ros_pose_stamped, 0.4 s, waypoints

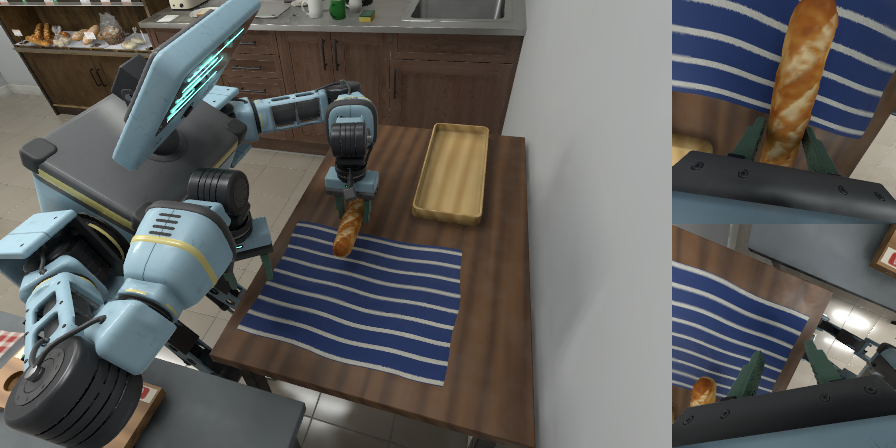R 347 -124 137, 0 0 -100, -82 -57 0, 57. L 459 159 71, 0 1 -100, -100 -5 0, 51. Base. Camera 699 -502 705, -29 67 -68, 94 33 -8
right_pose: {position: {x: 0.3467, y: -0.1239, z: 0.1372}, orientation: {x: -0.885, y: 0.465, z: 0.001, w: 0.002}}
right_gripper: {position: 0.0570}
left_pose: {position: {x: 0.4588, y: 0.1594, z: 0.0712}, orientation: {x: -0.725, y: 0.689, z: 0.003, w: 0.002}}
left_gripper: {position: 0.0510}
base: {forward: 0.0000, left: 0.0000, turn_left: 0.000}

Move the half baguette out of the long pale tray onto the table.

right_pose: {position: {x: 0.3424, y: -0.1454, z: 0.1238}, orientation: {x: -0.824, y: 0.567, z: 0.000, w: 0.002}}
right_gripper: {position: 0.0495}
left_pose: {position: {x: 0.4447, y: 0.0573, z: 0.0689}, orientation: {x: -0.709, y: 0.705, z: 0.005, w: 0.003}}
left_gripper: {position: 0.0488}
base: {forward: -0.0003, left: 0.0002, turn_left: 0.000}
